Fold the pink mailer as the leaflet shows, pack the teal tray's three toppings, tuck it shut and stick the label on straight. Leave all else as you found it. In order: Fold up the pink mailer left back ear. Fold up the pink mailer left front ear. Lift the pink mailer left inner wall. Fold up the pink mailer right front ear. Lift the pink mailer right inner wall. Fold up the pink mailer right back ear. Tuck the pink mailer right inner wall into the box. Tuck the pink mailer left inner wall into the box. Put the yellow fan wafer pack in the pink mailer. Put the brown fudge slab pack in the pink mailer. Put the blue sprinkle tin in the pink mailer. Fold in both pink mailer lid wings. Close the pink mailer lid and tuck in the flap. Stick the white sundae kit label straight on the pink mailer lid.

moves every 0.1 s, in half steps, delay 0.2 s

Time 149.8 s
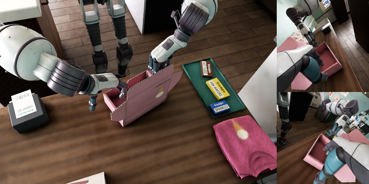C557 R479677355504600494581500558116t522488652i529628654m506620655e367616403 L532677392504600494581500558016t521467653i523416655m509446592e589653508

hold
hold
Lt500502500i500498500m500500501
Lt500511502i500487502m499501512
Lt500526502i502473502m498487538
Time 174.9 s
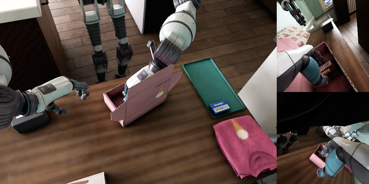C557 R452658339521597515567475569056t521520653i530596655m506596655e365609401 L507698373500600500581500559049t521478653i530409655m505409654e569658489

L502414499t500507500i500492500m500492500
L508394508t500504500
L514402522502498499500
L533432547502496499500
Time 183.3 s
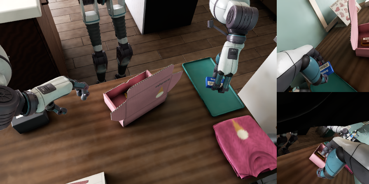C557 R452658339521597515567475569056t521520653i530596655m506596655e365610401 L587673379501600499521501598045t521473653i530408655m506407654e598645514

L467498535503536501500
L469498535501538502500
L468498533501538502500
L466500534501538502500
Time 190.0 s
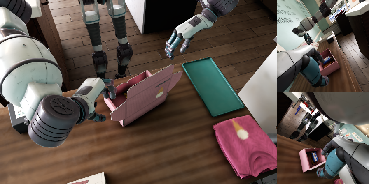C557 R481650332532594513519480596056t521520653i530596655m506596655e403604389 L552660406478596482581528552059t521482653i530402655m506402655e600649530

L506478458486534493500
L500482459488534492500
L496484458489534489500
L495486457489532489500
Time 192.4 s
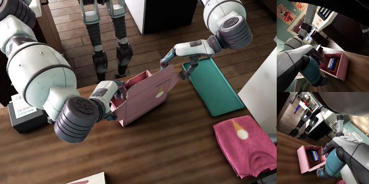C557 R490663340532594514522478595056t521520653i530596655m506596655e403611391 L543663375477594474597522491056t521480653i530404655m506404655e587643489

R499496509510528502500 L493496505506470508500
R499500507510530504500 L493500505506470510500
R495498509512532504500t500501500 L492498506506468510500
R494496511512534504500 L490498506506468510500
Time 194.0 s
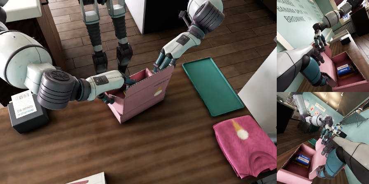C557 R493661352532594513585466539056t522519653i530596655m505596655e371620403 L531661377477594474564535569055t521480653i530404655m506405654e584658509

Lm500497501
hold
hold
R468478485t501501500i500501500m500501500e480482500 L523478525t502500500i500498500m500497500
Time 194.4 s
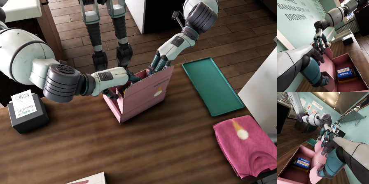C557 R495661354532594513586465537055t522521653i530596655m505597655e370620403 L528661375477594474562535570056t522480653i530404655m506403655e582659508

R435458469t501497500i500505500m500504500e464470502 L549460551t502504501i500495500m500493500
R418454454502502499500t500491500i500508500m500508500e465470504 L569458562501498502500t501509501i500492500m500492500
R425476451504504500500t499487500i500510500m500510500e479480502 L572478559502496504500t500513500i500490500m500491500
R450492452512512504500t499488500i500510500m500510500 L562492535506488510500t498511500i500491500m500493500
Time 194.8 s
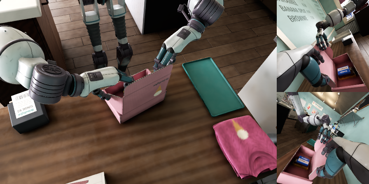C557 R484654348533594513586465537063t523518653i530601655m505601655e365616404 L536655383477594473561535571066t524484654i530399655m506396655e589656515

R477500460520520507500 L548500510511480517500
R493506468525526507500m500504500 L534506494515476520500t498502500
R499506472523526508500m500501500 L524506490515474520500
R503504477522526506500 L518502490513474521500
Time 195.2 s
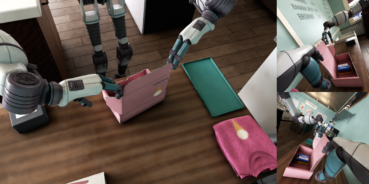C557 R477654340532592521591464520084t522506654i530610655m505611655e364614403 L547654388470592476547536580085t522495654i530390655m506390655e592656523

R505502481522526506500 L518502490513474521500
R505504481522526506500 L518506490512476519500
R504504479522526506500 L519506488512474519500
R504506479522526506500 L519508488515474520500
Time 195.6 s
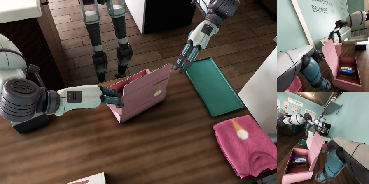C557 R478654336532589531594467496085t522506653i530610655m505611655e366614403 L550654386460589479526533591085t521495654i530390655m506390655e590658524

R505506481522526506500e498492496 L517506489515474520500
R505504481522526506500 L517504489512474519500
R505506481522526506500 L518504490512474519500
R505506481522526506500 L516506491512474519500
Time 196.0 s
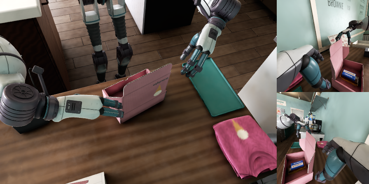C557 R479655332535585540593475473085t522506653i530610655m505611655e366613402 L554655383451585479503525597085t521495654i530390655m506390655e588660524

R505504481522526506500 L518506490512474519500
R504504479522526506500 L517506489512476519500
R503504481521524504500 L515504489511476517500
R502504488512516504500 L508504494506484510500
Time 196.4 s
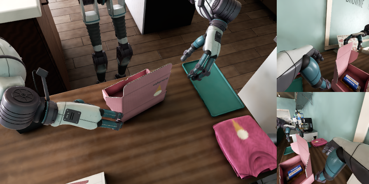C557 R481656328539579547587485452085t522506653i530610655m505611655e367612401 L557656381443579477481515597085t521495654i530390655m506390655e585663524

L504502498
L500498500500500500500
hold
hold
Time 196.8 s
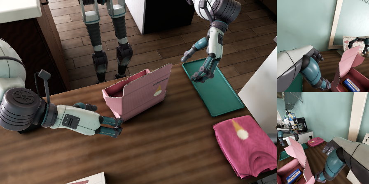C557 R481656326541577549583490446085t522506653i530610655m505611655e367612401 L558657380441577476474511596085t521495654i530390655m506390655e584664524

hold
R511516511502500495500t500503500i500496500m500497500 L487516490497504503500t500497500i500502500m500503500
R523532523506500489500t500506500i500493500m500493500 L473532481492506508500t500494500i500506500m500507500
R528544530508502488500t500509500i500490500m500490500e503532512 L466542475491508510500t500491500i500509500m500510500
R527538528506502489500t500511500i500490500m500489500 L467538473491508510500t500490500i500510500m500511500
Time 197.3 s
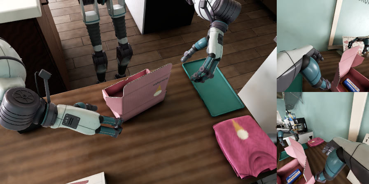C557 R483658328543576549583488445081t522507653i530608655m505609655e367615402 L557659379439575476476511596082t521493654i530391655m506391655e581665523

R526534526506502489500t500510500i500490500m500489500 L466536475491508510500t500490500i500510500m500511500
R526540530506502489500t499509500i500490500m500490500 L464540480493506509500t500491500i500510500m500511500
R517524536t499509500i500489500m500490500 L463522494494504507500t500491500i500511500m500510500
R507506543501500497500t500509500i500489500m500490500 L460504508t500491500i500511500m500510500
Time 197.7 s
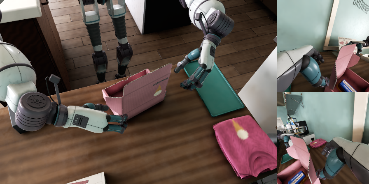C557 R489667334550569552581484444055t522520654i530595655m505595655e368622405 L549667374432569475481516597056t521481654i530404655m506405655e574669521

R502500540t500510500i500489500m500489500 L463498515t500490500i500511500m500510500
R503502533t501510500i500489500m500489500 L469502513t501489500i500511500m500511500
R507502527t501511500i500489500m500489500 L474502504t501489500
R509502522t501512500i500494500m500494500e486494504 L474502500t501488499i500507499m500506499
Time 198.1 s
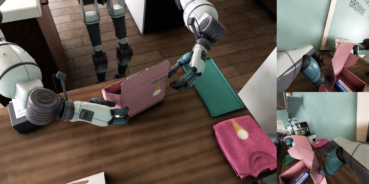C557 R490668342551568553581483443030t520531654i530581655m506582655e363623408 L541669375431567475482517597031t520470654i530418655m506419655e572672523

R511502521503502501500t502503499i500497499m500498499 L475502497503498501500t501498499i500504499m500502499
R513504521503504503500t503510497i500492498m500495498 L475502497505496502500t502495498i500506499m500503499
R517504521507508506500t503513496i499491497 L476504495508492503500t503492497i500507498m500504499
R520504518509512507500t503508498i500496499m500497499 L477506492510488504500t503493499i500503500m500502500
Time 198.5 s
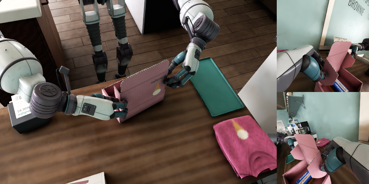C557 R492669347551568553580484442015t519538653i530573654m506574654e361622409 L536669375430567475481516597018t519464653i530426654m506426654e569673522

R521506515510512509500 L478506488513488505500i500501500
R521506513510512509500 L479504487513488505500t503494499i500501500
R521506509508512510500i500497499 L485504485512488504500t502493499i500504499m500502500
R519506505508512510500 L489504485512488504500t501493498i500505498m500503499
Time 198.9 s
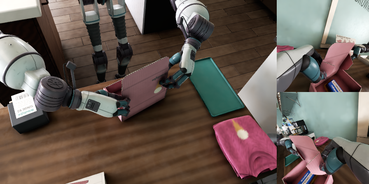C557 R495669350552567553576493436009t520540652i530570654m506570653e360619408 L532670374430567475473507596012t520461653i530428654m506428654e566675520

R517506504508510508500 L492504486512488504500t501494499i500506498
R517506504508510508500 L493502488510490502500t501492498m500502499
R517506504506508508500t502506499i500497499 L493502488508492503500t502490498
R516504502505508507500t502507499i499495499m500499500 L493504488508492503500
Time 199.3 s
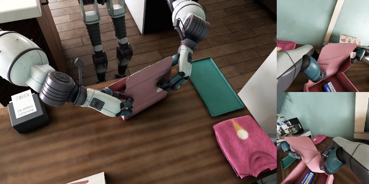C557 R498670350552567553571501429007t520542652i530570654m506570653e360616406 L530670371430567475464498593008t520459652i530431653m506431653e563675517

R514504503505508507500t502508499 L493504488507492501500m500501500
R512504502507508506500t503509498i500494499m501498500 L493504488507494501500
R509502501504506505500t502509498i500493498m501497500 L494504490507494501500
R508500499503504503500t502509497i500493497m500497499 L495504493507496501500
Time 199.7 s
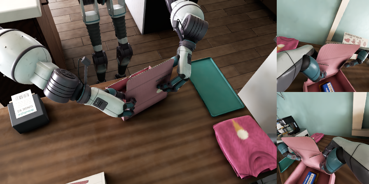C557 R500670351551568553566508425003t520545652i529568654m506569653e361614405 L530670369430567474459492591007t520458652i530431653m506431653e561675514

Rt502506498i500495498m500498499
R508502503t502504499i500497499m500499500 L493504494
Rt502502500i500498500 L494504496500498500500t503492498
Rt502501500i500499500m500500501
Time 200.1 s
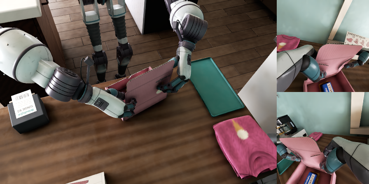C557 R501670350552567553564511424002t520544652i530567653m506567653e362613404 L530670369430567475457489590006t519458652i530432653m506431653e560675513

Ri500499500
Rt501501500i501500500 Lm501502499
Rt501500500
R502500499m500501499 Li499503499
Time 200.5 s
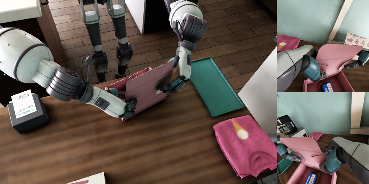C557 R501670350552567553564511424004t520543652i530568654m506568654e362613404 L530670368431567474456489589007t520458652i530432653m506431653e560675513

Rt501500500i499500500m500501500 Lt502492498
hold
Lt502491498i500504499m500504499
hold
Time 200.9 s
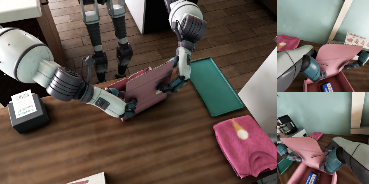C557 R501670351552567553564511424007t520541653i530568654m506569654e362613404 L529670368431567474456489589007t520458652i529431653m506431653e560675513

Rt501501500 L497504499500502500500t501495499i500503499m500502499
R498500501497498499500t500501500 L497504499497504499500t500499500i500501500m500500499
R496500500497496497500t500499500i500501500m500501500 L499504503497504497500t500501500i500499500m500499500
R494500500496494495500 L498504505495506498500m500499500
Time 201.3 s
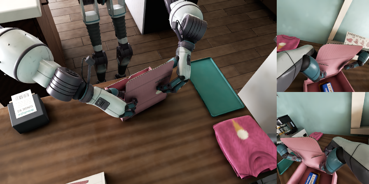C557 R501670351552567553565510424008t520540653i529568654m506569654e362613404 L529670368430567475458490590007t519459653i530431654m506431653e560675513

R494500500495492493500i500501500m500502500 L499502507493508499500t500501499i500499499m500499500
R492500501493492494500t500500499i500501500m500502500 L501502508493508499500t500501500i500499500m500498500
R491500499493492494500t500498499i500504500m500504500e495504504 L504500509492508497500t500504500i499497500m500496500
R489498500495492493500t501494499i500511499m500510500 L506498510492508497500t501508500i500490500m500489500
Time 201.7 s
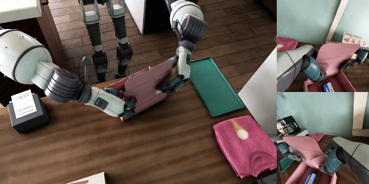C557 R500670351551568553569504427014t520537653i530571655m506571654e361615405 L529671370430567475462495592013t520461653i530428654m506429654e561675515

R488498498495492493500t501491500i500516499m500513500 L509498511490508498500t501512500i500485500m500486501
R487498499492490492500t502487500i500518499m500513500 L509498511490510496500t502515500i500482500m500486501
R486496497492488490500t502485499i500512500m500511500 L510498513488512496500t502516499m500488500
R484498494492488490500t501488500i500508501m500511500 L512496512488512496500t502516499i500492500m500490500
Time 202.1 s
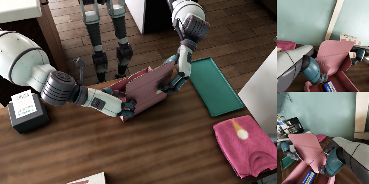C557 R497670351551568553573497432039t521527653i530588654m506585654e360617407 L531670372431568475468502595042t521475653i529411654m506414654e564675518

R484498492492488490500t500492500i500507501m500511500 L514498512488512496500t501511499
R485498489492488490500t499493501i500508500m500511500 L516496508488512496500t500500501
R486496486492488490500t500492501i500509500m500511500 L518498508490512496500t499494501
R488498486495492493500t500490500i500510500m500510500 L522496506492508497500t499493501
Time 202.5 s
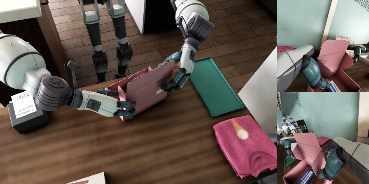C557 R494669349552568553578487439065t521514653i530599655m506599654e360621409 L533669374431568475477512597065t522489652i529404654m506404654e568674522

R480490474496496500500t500490500i500511500m500510500 L534490508497504497500
R464470454495500509500t500489500i500511500m500510500 L557470513504500494500
R449450441493500514500t500492500i500509500m500509500e492448480 L577448518512496486500t500498500
R439448441489500515500t500496500 L580432521515494483500t500498500
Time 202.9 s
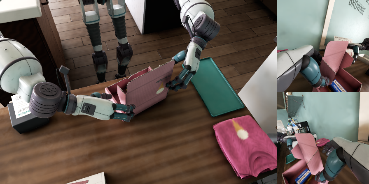C557 R489666343550570552581485443091t521501653i530613655m506612654e361620408 L541666376432569476481515597058t521483653i529404654m506404654e574671523

R434462462484496513500t500501500 L560430520518490482500t500498500
R435484501477488507500t500501500 L524424512519484479500
R434504534473482503500t500501500 L494420502518478475500
R437516552473478498500 L478420498515476474500
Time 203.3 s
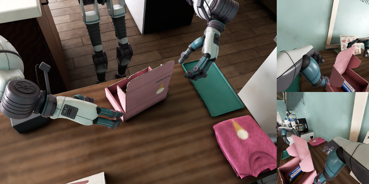C557 R476658335542579544584485448099t521498653i530618655m506618654e355612407 L555652380444580480475507596056t521481653i529404654m506404654e586660519

R441516555472478496500e439492541 L471418499516476476500
R445518555472478496500e440488542 L471420497518476475500
R449520554474476496500e447490539 L469426493515476474500
R457524548476474495500 L459436485514478470500
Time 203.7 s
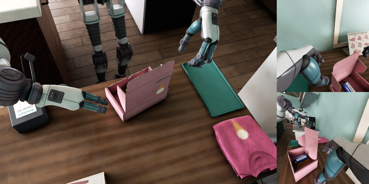C557 R462662346537587532590474466099t521498653i530618655m506618654e342610416 L550635380463591481458502591056t521481653i529404654m506404654e589651505

R469526539478474494500 L442450474508480468500
R482528529482472492500 L421474457501486467500
R493534525484468494500 L408500445497492467500
R503536518486468493500 L403514439492494466500
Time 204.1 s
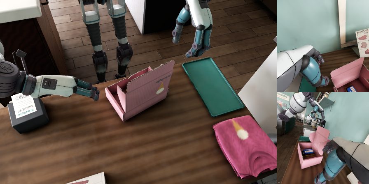C557 R455667355536590524593466489099t521498653i530618655m506618654e336611422 L540625375486597482446507584056t521480653i529404654m506404654e584642486

R512534512486468493500 L403518439488496466500e444482428
R515536511488468492500 L404522440488498466500e442480433
R516534508488468492500 L416518450490498472500e446484444
R516534508489468494500 L452508472494500485500
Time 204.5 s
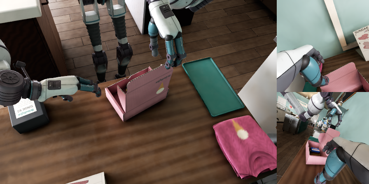C557 R456675358536591523590460515099t521498653i530618655m506618654e342618420 L521629362511596476447526580056t521480653i529404654m506404654e572638470

R517536510489468494500
R522534510486468493500
R518528508489472494500e540516481
R508518503495484498500
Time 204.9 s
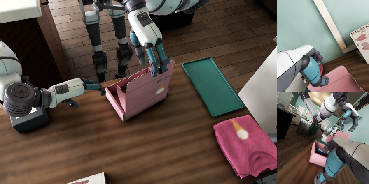C557 R460683360537590522581457540099t521498653i530618655m506618654e351625416 L516629358517595473448532580056t521480653i529404654m506404654e568636466

hold
hold
hold
hold
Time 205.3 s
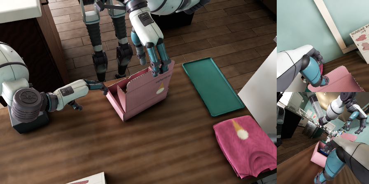C557 R461685360536590523578457546099t521498653i530618655m506618654e354626415 L515629358517595473449532580056t521480653i529404654m506404654e568637466

R503500501
L502500499
R501500502 L502500499
hold
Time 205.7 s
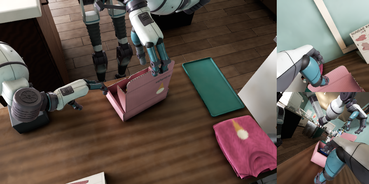C557 R461685360536591523578457546099t521498653i530618655m506618654e354625415 L516629358517595473448532580056t521480653i529404654m506404654e568637466

hold
hold
R514526514 L502518506t500497500i500502500m500502500
R525550524500498500500 L504536509499500498500t500495500i500504500m500505500
R520554522 L506546508499498498500i500504500
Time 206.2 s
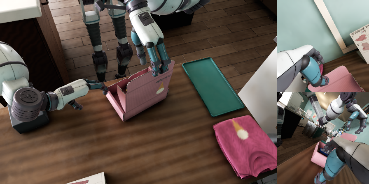C557 R461685360536591523578457546099t521498653i530618655m506618654e354626415 L516630358517595473448532580056t521480653i529404654m506404654e568637467

R509532505 L506542508t500496500i500504500m500505500
R500518500 L504542509t500496500i500504500m500505500
L504542509497500499500t500496500i500504500m500505500e509516522
R501512502500500504500i500499500m500496501 L504526505495500498500t500496500i500504500m500505500
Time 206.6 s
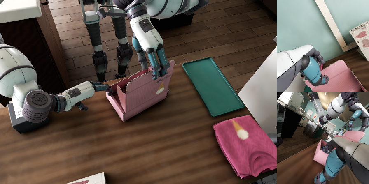C557 R465693364537590523577457547101t521498653i530618655m506620654e357630416 L517638360518595473448533579045t522475653i529409654m506410654e569642471

L503508501494500496500t500496500i500504500m500505500
R501510502m500495502 L498502501494500496500t500496500i500504500m500505500
Ri500498500m500494502 L498500501494500496500t500496500i500504500m500505500
L498500501494500496500t500496500i500504500m500505500
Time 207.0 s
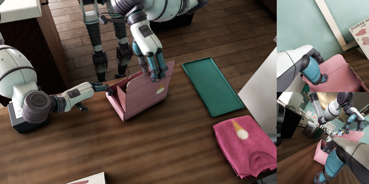C557 R465694364537590524577456547101t521498653i530619654m506621653e357631416 L517643362520593470449536578034t522470653i529414654m506417654e571644474

Rm500493501 L499502503494500496500t499496500i500504500m499505500
L501502502494500496500t499495500i501504500m499505500
Rm500492502 L500500500494500496500t500495500i501504500m500505500
L500500500491500495500t500495500i500504500m500505500
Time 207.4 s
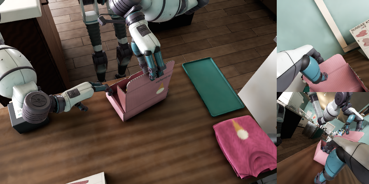C557 R465693364538590524576455547100t521498653i530617654m506620654e357631416 L517643362523591465450541576024t521465653i529419654m506423654e571645475

Ri501500501 L498502501493500494500t500495500i500504500m500505500
Ri500501500m500492501 L498502501494500496500t500495500i500504500m500505500
Rm500491501 L498498501494500496500t500495500i500504500m500505500
L498500501494500496500t500495500i500504500m500506500
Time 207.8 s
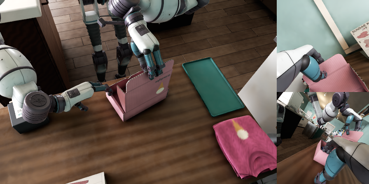C557 R465693364538589524576455547100t521498653i530617655m506620655e357631416 L517644362526588461452547574012t521459653i530424654m506429655e572646477

L498502501491500495500t500495500i500504500
Rm500491500 L496506506485500491500t500500499i500504500m500500499
Rm500490500 L493508509479500487500t500500499i500504500e509508516
L490510513476498484500e509508516
